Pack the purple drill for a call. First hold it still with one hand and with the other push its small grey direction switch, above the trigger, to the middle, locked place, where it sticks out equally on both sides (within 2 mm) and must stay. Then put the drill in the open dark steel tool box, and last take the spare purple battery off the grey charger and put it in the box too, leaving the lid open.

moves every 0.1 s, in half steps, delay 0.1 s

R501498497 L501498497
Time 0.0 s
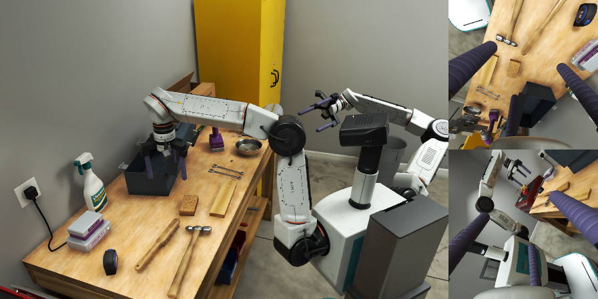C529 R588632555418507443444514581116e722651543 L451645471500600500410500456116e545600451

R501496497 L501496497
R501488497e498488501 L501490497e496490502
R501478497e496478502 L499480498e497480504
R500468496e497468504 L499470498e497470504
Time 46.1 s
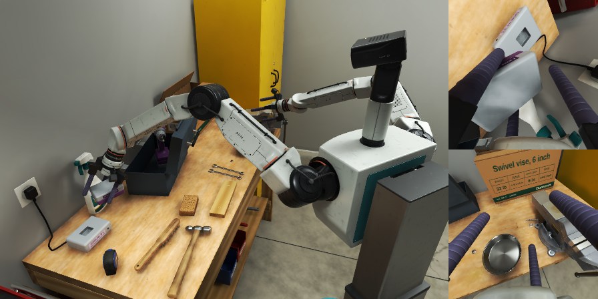C529 R541663652422534553523438575116e671605573 L375677486453585476433448448089e490579473

L527486569500550504500
L526486563499550503500
L526486554496550502500
L523486549495548503500
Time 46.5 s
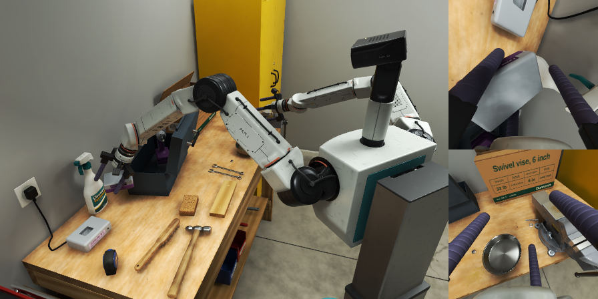C529 R541663652422534553523438575116e671605573 L381675502445583496420445477089e494572469

L522488543493548504500
L521488536491548505500
L519488533491550505500
L518488531490548503500
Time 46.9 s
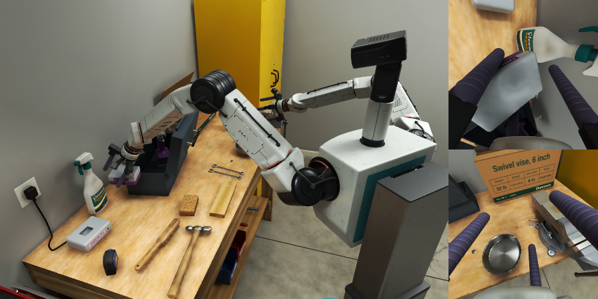C529 R541663652422534553523438575116e671605573 L385673513443582512419442511089e493569461

L517488529490548503500
L519488528490548503500
L519490528491548505500
L521490532491548505500
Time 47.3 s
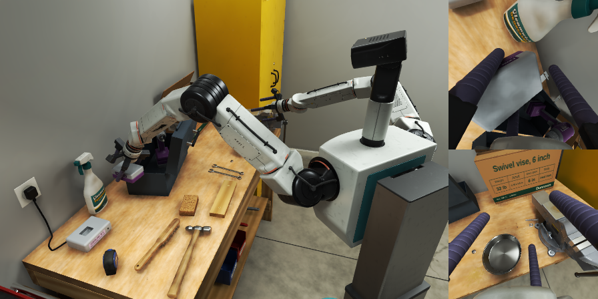C529 R541663652422534553523438575116e671605573 L388672520448582526431443545089e487570448

L524490537492550502500
L526488543494550501500
L528490546496550500500
L531490552496550500500
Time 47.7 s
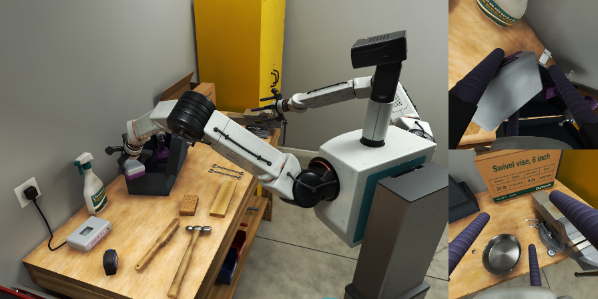C529 R541663652422534553523438575116e671605573 L393671530460583540458445573089e476582433

L534490557497550499500
L539488563499548498500
L541488567501548497500
L542490568504548495500
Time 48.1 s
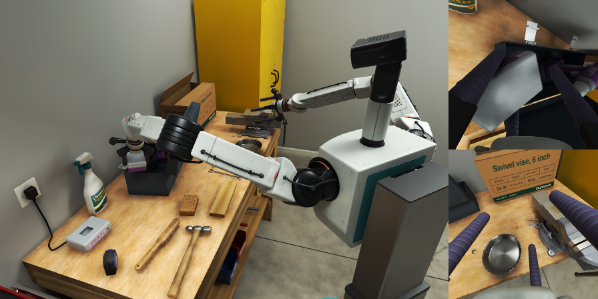C529 R541663652422534553523438575116e671605573 L399669541476584549484447583089e471591432

L539492568504544494500
L536492560504538494500
L531492547503528496500
L521494527504516498500
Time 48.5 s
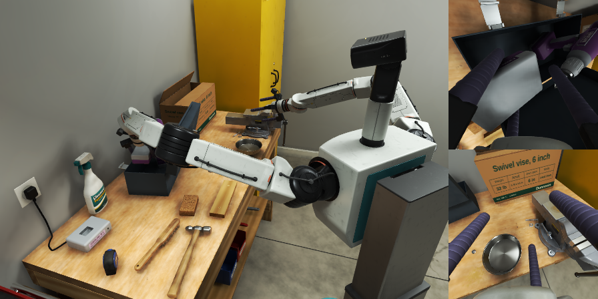C529 R541663652422534553523438575116e671605573 L407668556497583555510445583089e467601442

L512492510502506499500
hold
R503496496
hold
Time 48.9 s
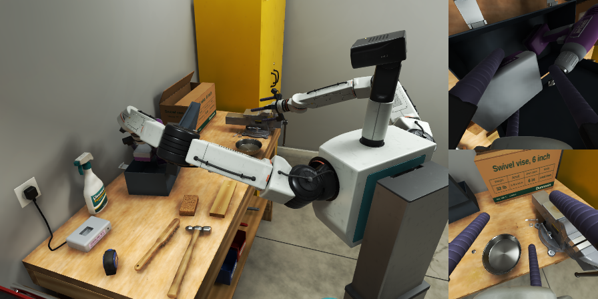C529 R541663652422534553523438575116e672605573 L409668560502583556516444581089e467602445

hold
hold
hold
hold
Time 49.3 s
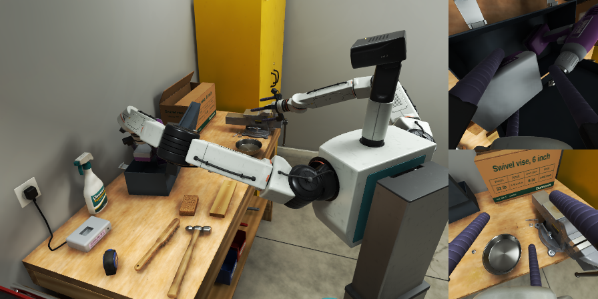C529 R541663652422534553523438575116e671605573 L409668560502583556516444581089e467602445

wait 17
L505514504
L505534513
L505552522
L505562527
